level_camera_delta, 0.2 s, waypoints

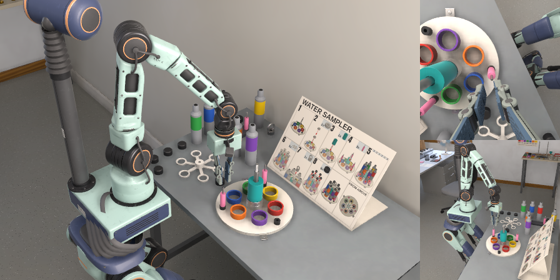R 44 1118 1311, 0 100 1, -90 0 -43, 18. Base. Camera 1264, 0 59 81, 100 0 0

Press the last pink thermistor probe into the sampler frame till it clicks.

R508462531500495500512 B500500500
